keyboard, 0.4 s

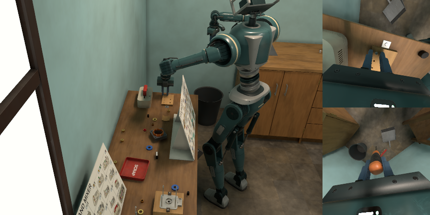R 404 1046 2404, 1 100 0, -58 1 -82, 30. L 50 1245 1987, 0 100 0, 100 0 -7, 21. Base. Camera 1275, 1 56 83, 100 -2 0

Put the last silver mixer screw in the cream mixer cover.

R> x30 L> f3 x19
